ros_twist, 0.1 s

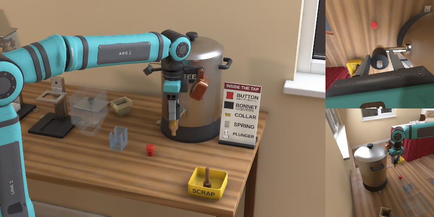R 435 -416 963, -1 0 -100, 100 -7 -1, 52. Base. Camera -1035 -530 1731, 89 9 -46, 9 -100 -2

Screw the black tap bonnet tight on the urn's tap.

twist: {linear: {x: 0.004, y: -0.003, z: 0.002}, angular: {x: 0.00, y: 0.01, z: 1.80}}
gripper: {position: 0.052}
cmd_vel: {linear: {x: 0.000, y: 0.000}, angular: {z: 0.00}}
